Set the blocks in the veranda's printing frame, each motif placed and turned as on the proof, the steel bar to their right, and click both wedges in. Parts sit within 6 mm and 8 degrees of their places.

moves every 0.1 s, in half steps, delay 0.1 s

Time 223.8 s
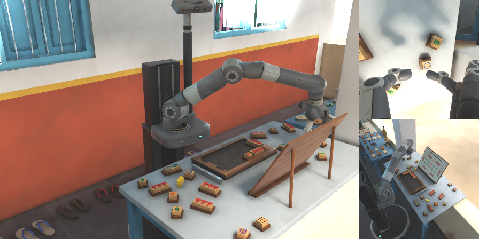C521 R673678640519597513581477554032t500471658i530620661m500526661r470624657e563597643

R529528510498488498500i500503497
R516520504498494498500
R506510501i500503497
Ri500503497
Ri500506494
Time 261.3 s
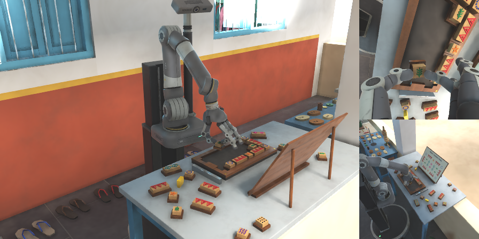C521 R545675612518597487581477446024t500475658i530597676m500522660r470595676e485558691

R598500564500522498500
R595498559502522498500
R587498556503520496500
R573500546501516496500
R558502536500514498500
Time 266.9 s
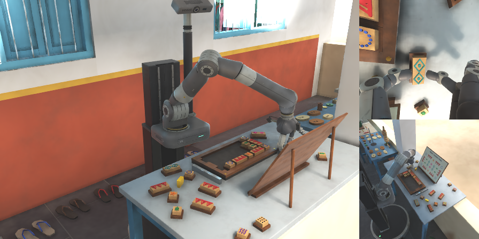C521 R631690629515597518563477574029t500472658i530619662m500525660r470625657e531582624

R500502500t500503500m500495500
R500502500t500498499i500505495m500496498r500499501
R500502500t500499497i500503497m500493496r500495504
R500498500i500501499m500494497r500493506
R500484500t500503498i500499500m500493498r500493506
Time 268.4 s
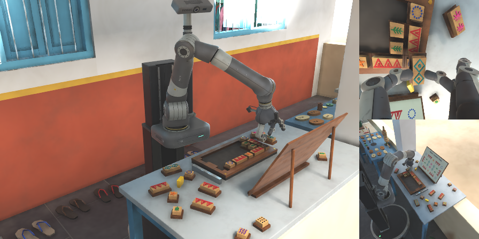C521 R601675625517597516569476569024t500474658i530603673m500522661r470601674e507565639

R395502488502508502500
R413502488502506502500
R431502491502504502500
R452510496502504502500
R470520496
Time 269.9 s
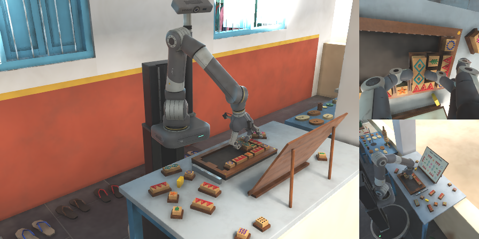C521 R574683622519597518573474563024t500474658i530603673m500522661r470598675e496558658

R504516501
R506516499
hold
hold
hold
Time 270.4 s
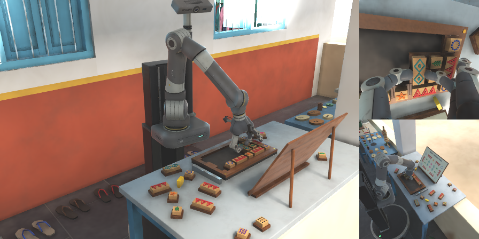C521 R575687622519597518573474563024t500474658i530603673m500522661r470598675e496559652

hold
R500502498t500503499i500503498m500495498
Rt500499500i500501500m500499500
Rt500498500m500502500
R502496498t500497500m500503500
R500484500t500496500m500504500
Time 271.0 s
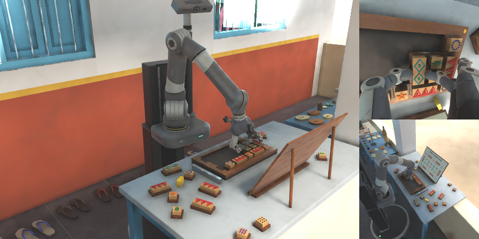C521 R575687622519597517573474563025t500474658i530603674m500522661r470598675e496559652

R498470500t500498500i500506496m500504500r500507496
R495460493500506500500i500513491r500515491
R490458481500516500500i500516488m500501499r500520487
R481474463500528500500i500514489r500518487
R471492448500538500500i500510492r500510492
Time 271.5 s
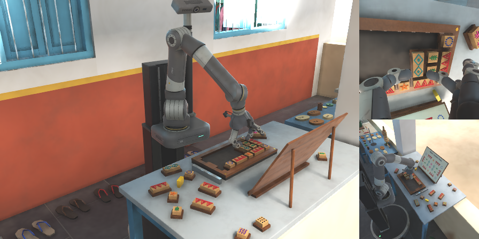C521 R574678619520597516577474558032t500471658i530614666m500527661r470611668e496557662

R459500426500552500500i500506495r500507494
R451500413500564502500
R448500404500572502500i500501499r500503497
R447500398500576500500i500502498
R443500396498576502500i500503497r500501499
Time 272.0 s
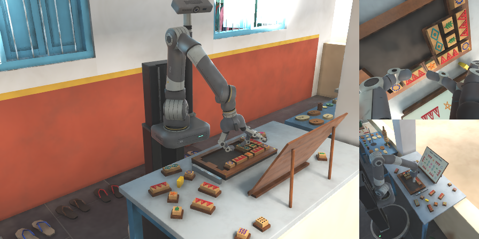C521 R562677598525597504596475511032t500471658i530622659m500526660r470624658e495557662

R443500396498576502500
R445500396498578502500i500504497
R448500394498578502500
R447500396498576502500i500503497e487512450
R447500396498576502500i500501499
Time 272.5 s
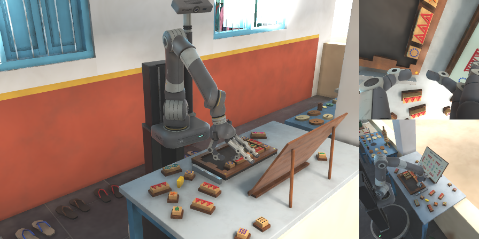C521 R547677569520597486577476442032t500471658i530624658m500526660r470625657e492559652

R446500394498578502500
R448500392500578502500
R450498392500576502500
R448498394497576504500
R451500399497574504500
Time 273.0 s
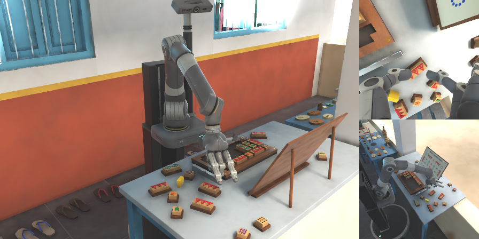C521 R531677539505597478517477404032t500471658i530625657m500526660r470625657e491565635

R456502405498568502500
R462508420498556502500
R470514437498544502500
R482522457498530502500
R489528474498518502500
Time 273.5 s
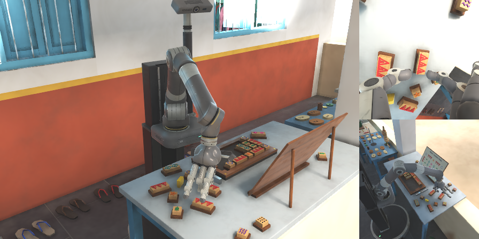C521 R519679516491597480460478411032t500471658i530625657m500526660r470625657e497576617

R494520487
R499510496498502500500
hold
hold
hold
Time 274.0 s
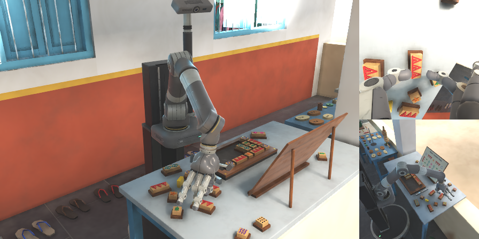C521 R517684512489597480452477415032t500471658i530625657m500527660r470625657e498579613

R502520500
R502538502
R500534500
R500520500
hold
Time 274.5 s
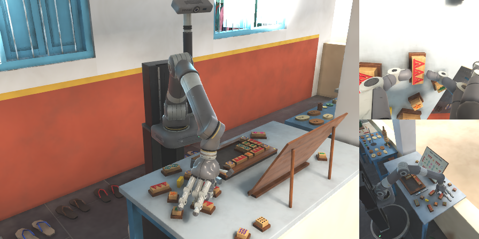C521 R517690512489597480452477415032t500471658i530625657m500527660r470625657e499580612

R500502500e520500505
Re533498508
Re533498508
Re531500508
Re531502506
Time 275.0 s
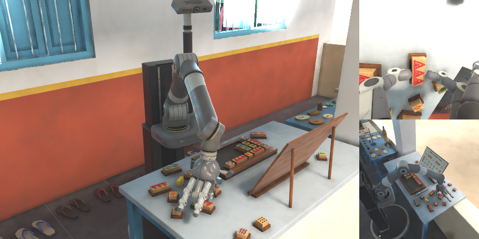C521 R517690512489597480452477415032t500471658i530625657m500527660r470625657e504580613

Re529502506
Re529502506
Rt500501500m500499500e531504506
Rt500509500m500491500
R500502500t500502499i500499501m500498499r500499501
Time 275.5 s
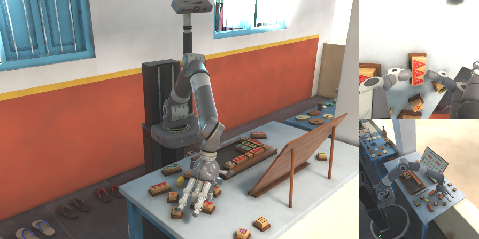C521 R517690512489597480452477415031t500471658i530625657m500526660r470625657e512581614

Rt500503499i500495505m500495498r500495504
Rt500502499i500493506m500496498r500493506
Rt500502499i500493506r500493506
R500498502i500494505r500492506
R500490500t500503499i500494505m500495499r500493505
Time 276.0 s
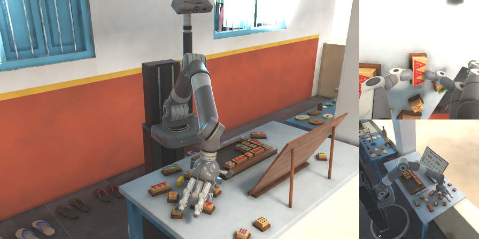C521 R517691512489597480452477415025t500475658i530618662m500523659r470618663e513581615

R500476500t500504499i500494504m500494498r500493505
R503458506500498500500t500505498i500496503m500493497r500492505
R506444515500496500500t500506498i500497502m500492497r500492505
R512442532500492500500i500494504m500491496r500492505
R518452549502486500500r500492505
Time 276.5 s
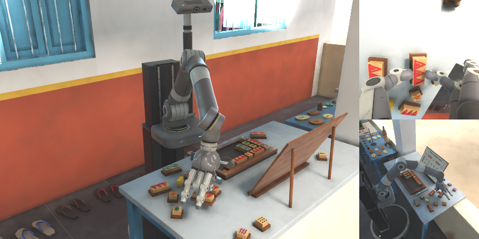C521 R518680514489597479454476414024t500475658i530612667m500523660r470606670e512578619

R527470570502480500500i500494504r500493504
R535488587500476502500i500495503
R539496600500474502500
R540498606502472500500r500498501
R542500609502470500500i500498501r500498501
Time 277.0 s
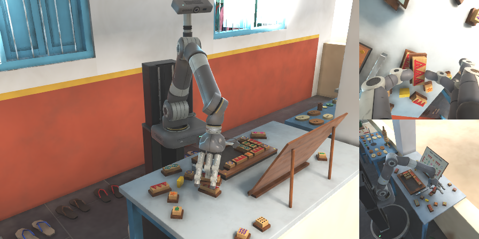C521 R527675537494597477474476406024t500475658i530604673m500523660r470599675e508566637

R542500609502470500500
R544500611502470500500i500497501r500498500
R544500609502470500500
R542500609502470500500i500497501r500498500
R542500609504470501500i500496502r500499501
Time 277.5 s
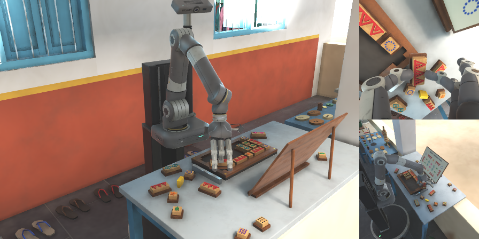C521 R539675568500597475503475403024t500475658i530600674m500523660r470596676e500559658

R544500611504470501500
R544500609502470498500i500496502
R542500609502470498500
R542498609502470500500
R544498609502470500500
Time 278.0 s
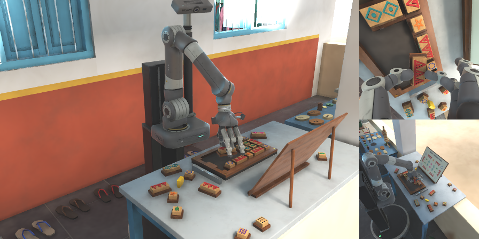C521 R551675598507597477531476408024t500475658i530596676m500523660r470595677e490557675

R544500609504470501500
R543500605504470501500
R541500600502472498500
R537500588502476498500
R529498570502480500500
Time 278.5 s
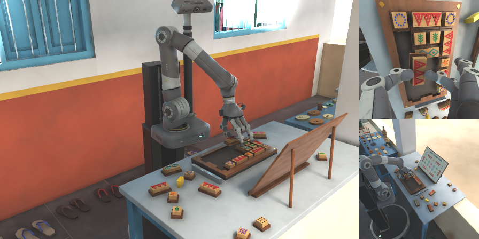C521 R563675628513597479556476421024t500475658i530595676m500523660r470595677e482557685

R521506551504486501500
R514518532504492499500
R510520517502496498500
R505512507
R502504502
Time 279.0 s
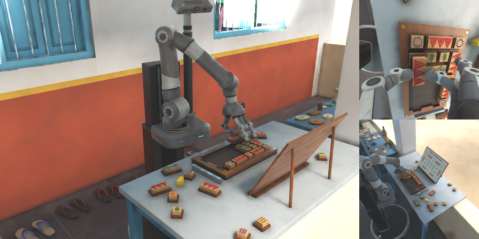C521 R567678638515597482563476426024t500475658i530595676m500523660r470595677e481557685

hold
R500500498
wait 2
R500508500504500503500
R502522498509500509500
R504526497511500510500
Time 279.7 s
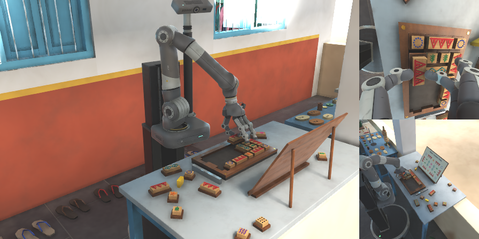C521 R567679638514598483563478426024t500475658i530595676m500523660r470595677e483557684

R503522496507500507500
R500510498
R503504496
R502504498497500496500
R500506502489500490500
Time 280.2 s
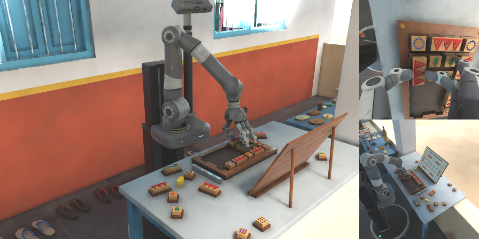C521 R568684637509599488564485425024t500475658i530595676m500523660r470595677e490557678

R497510504487500488500
R499512506491500491500
R499510504495500495500
hold
hold
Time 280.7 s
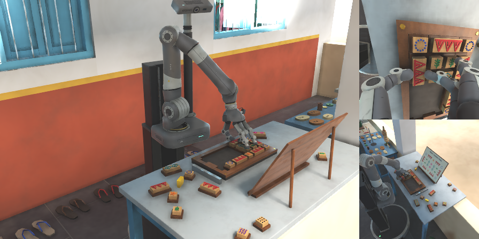C521 R568687638516597480563475426024t500475658i530595676m500522660r470595677e487557681

R500500500i500499500
R500502500t500503499m500496498
Rt500499500i500501500m500501500
Rt500498500i500501500m500502500
R500496500t500496500m500503500
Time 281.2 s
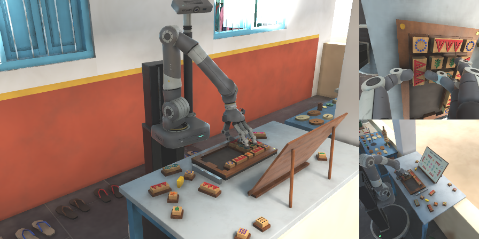C521 R568687638516597480563474426025t500475658i530595676m500523660r470595677e487557681

R500484500t500496500m500503500
R502470500i500511494r500511494
R505460507500504500500t500499500i500517490r500517491
R514456514500510500500i500521487m500501500r500521487
R527472526500516502500i500516489r500518487
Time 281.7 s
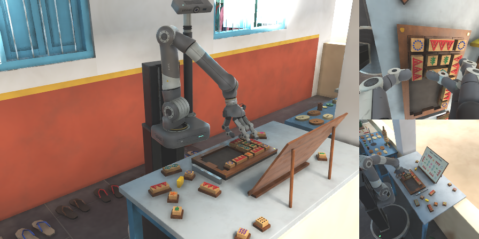C521 R569680639516597480561474425032t500471658i530607670m500526660r470607670e483557684

R540492536502524502500i500513490r500513490
R554502548502534500500i500508493r500509493
R565502559502540500500r500505496
R572500568502544500500i500503497
R575500571502548500500
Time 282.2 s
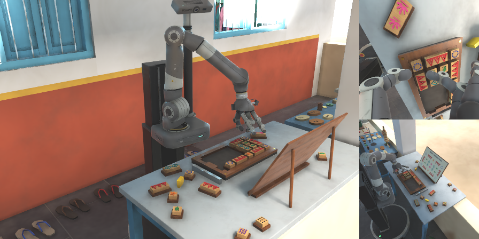C521 R583677652509597477536476410032t500471658i530623658m500527660r470624658e492557680

R572500568502546500500
R566502563502542498500
R556508552500534498500
R545516542500528500500e568518487
R531524528502520498500
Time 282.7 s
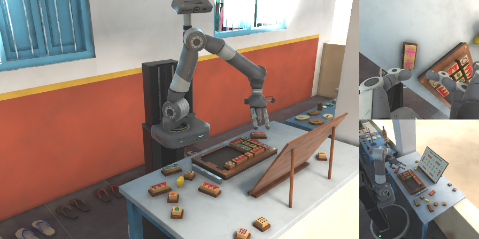C521 R601678669499597476498476403032t500471658i530624657m500527660r470624657e516560668

R518528517502510498500
R507520505500504498500
R502510502
hold
hold
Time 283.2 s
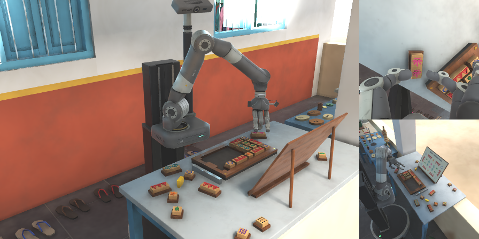C521 R604684672497597477490476403032t500471658i530624657m500527660r470624657e526563666

hold
hold
R500518500
R498536500
R500532500
R500518500t500504500m500495500
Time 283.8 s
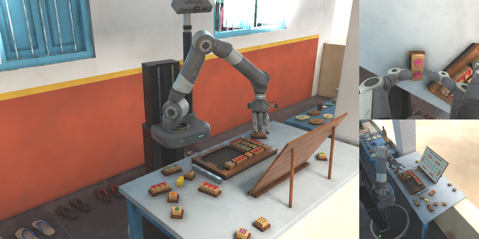C521 R604688672498597477490477403032t500471658i530625657m500527660r470624657e528564666

R498510500500500500500t500510500
Rt500505500m500495500
Rt500499500m500495500
Rt500499499i500499501m500496498
Rt500501498i500496504m500494497r500497502
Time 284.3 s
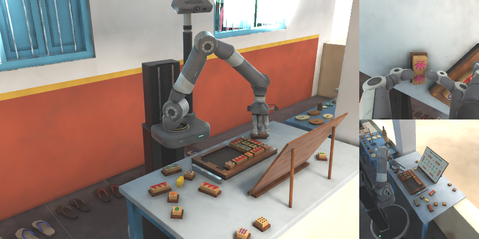C521 R604690672497597477490477403025t500475658i530625657m500523661r470624657e529565665

R500498500i500495505m500496497r500495504
R500484500t500504498i500492506m500494498r500494505
R500468498i500492506r500492506
R495452493500492500500t500505498i500492506m500493497r500492506
R490442487500484500500i500492505m500492496r500492506
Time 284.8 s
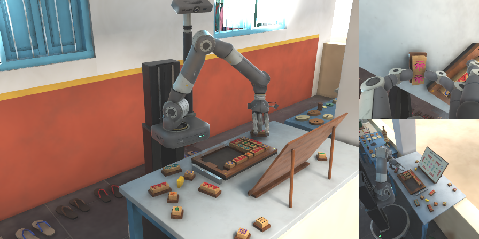C521 R604686672498597477491477403024t500474658i530616664m500522660r470616664e527564666

R481446477500470500500t500506498i500492505m500491496r500492505
R475460464500458500500i500492505m500490496r500492505
R468478453500446500500i500492505r500492505
R463494447500438502500i500492505r500492505
R463498447500438502500i500492504r500492504
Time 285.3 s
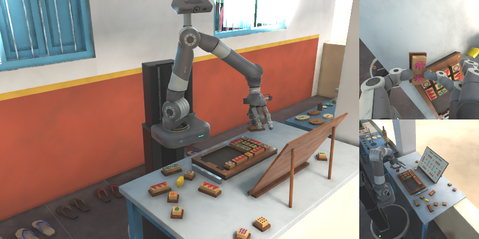C521 R597675663507597478529477407024t500474658i530604672m500522661r470605671e509558671

R466500449500442500500i500493503
R468500451500444500500
R468498453500446500500i500497502r500496502
R470498456500448500500
R469500458500450500500e471500504
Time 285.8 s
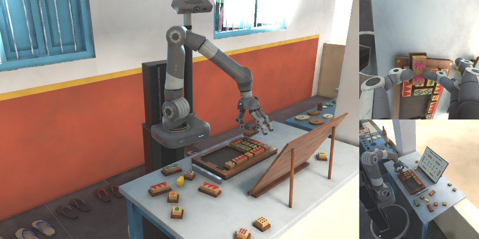C521 R588675649518597485574477437024t500474658i530596676m500522661r470597676e495556678

R470500456500450502500
R472500456498450502500
R472500456500450500500
R472500456500448500500
R470498454500448500500
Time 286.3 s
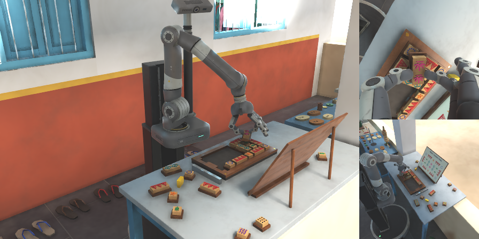C521 R580675637523597495595477479024t500474658i530595677m500522661r470595677e489556678

R470500456500448502500
R472500454500448502500
R470500452500446500500
R468500451500444500500
R470500452498446500500
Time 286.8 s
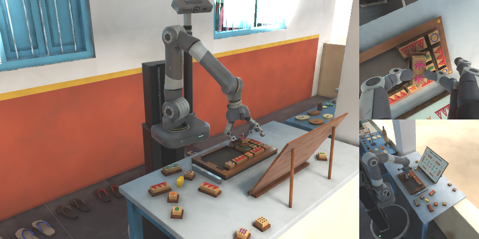C521 R572675624522597507593476529024t500474658i530595677m500522661r470595677e491556674

R474502456498450502500
R478506465500458502500
R485516476500472500500
R492520487500484500500
R497514496
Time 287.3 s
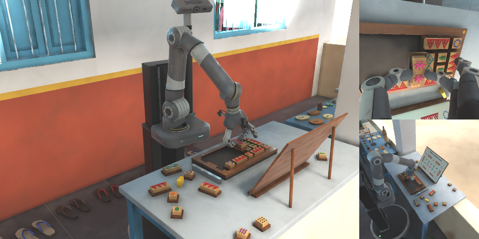C521 R566677615518597515575476562024t500474658i530595677m500522661r470595677e497557668

R498506498
hold
hold
R500500502500498500500
hold
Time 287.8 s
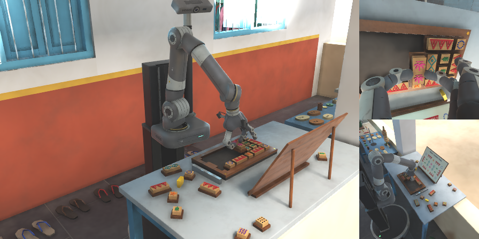C521 R565679615518597515574477563024t500474658i530595677m500522661r470595677e498557666

R500500500
R500506500
R500522498502500498500
R502530498503498496500
R500524498
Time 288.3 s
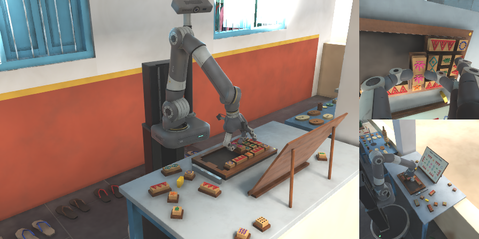C521 R566682615519597516573475563024t500474658i530595677m500522661r470595677e500557665

R500518500
R504516501
R506512499
R504506499
hold
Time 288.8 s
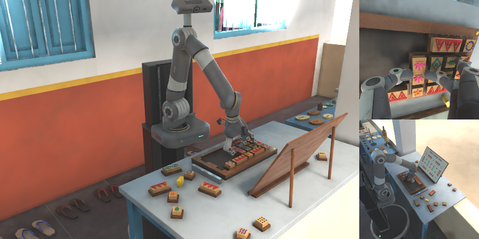C521 R566687615519597517573475564024t500474658i530595677m500522661r470595677e503558662

hold
Rt500503499m500494497
Rt500501500m500499500
Rt500499500m500501500
R500496500t500497500m500503500
R500484500t500495500m500505500
R498472500500502500500
R492462497500506500500t500499500i500513493r500514493
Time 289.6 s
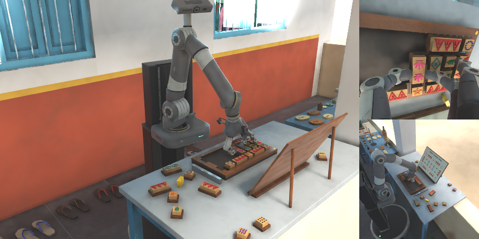C521 R567685615519597516573475564029t500472658i530595677m500524661r470595677e502558663

R481458491500512500500i500520488m500501499r500517491
R464472485500522500500i500522486r500517490
R448492479500532500500i500515489r500514490
R431500473500542500500i500511491r500512491
R416500467500550502500i500507494r500511491
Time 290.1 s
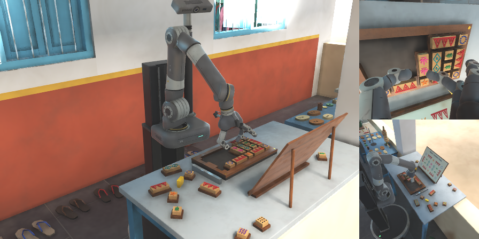C521 R559677611522597512583475550032t500471658i530617663m500527660r470613666e494557669

R406500463500556502500i500505496
R402500461502560502500i500503498r500504496
R402500461500562502500
R400500460500564502500
R400500460500562502500
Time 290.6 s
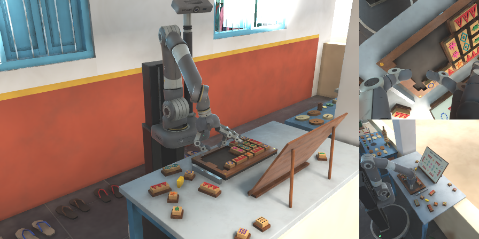C521 R533677601525597500597475499032t500471658i530625657m500527660r470624657e484557678

R401500458499562504500
R401502458501562504500
R403500459502562502500
R407500459499558504500
R414502464499554504500
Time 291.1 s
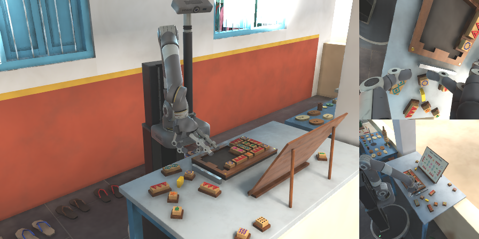C521 R505677589521597487579476443032t500471658i530625657m500527660r470624657e483557681

R429508470500546502500
R443514474500536502500
R460522481500526502500
R477528489499514504500
R491522495500506502500
